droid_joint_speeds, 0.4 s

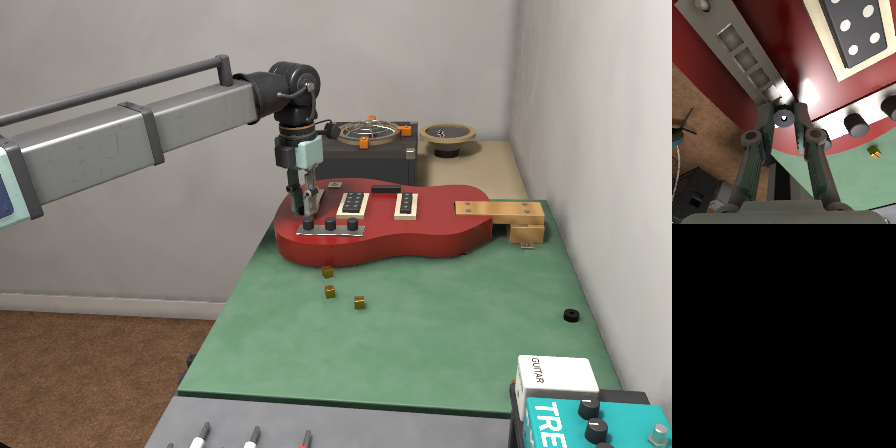R joints 37 93 156 156 0 -93 -8, 663 -469 76, 0 0 -100, -49 -87 0, 19. Torso joints 621. Base. Camera -322 -708 526, 88 16 -44, 16 -99 -5

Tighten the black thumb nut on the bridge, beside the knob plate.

[0.00, 0.00, 0.001, 0.000, 0.00, 0.00, 1.94, 1.00, 0.000, 0.000, 0.000, 0.000]
